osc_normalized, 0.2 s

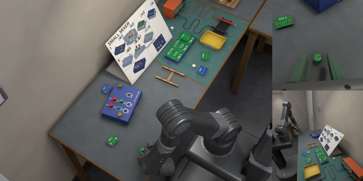R 342 228 46, 69 -30 -66, -39 -92 1, 36. Base. Camera -75 752 1652, 34 -41 -85, -83 -56 -6

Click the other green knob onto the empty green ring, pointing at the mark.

[0.019, -0.007, -0.031, 0.013, -0.001, 0.020, 0.35, 0.000, 0.000, 0.000]
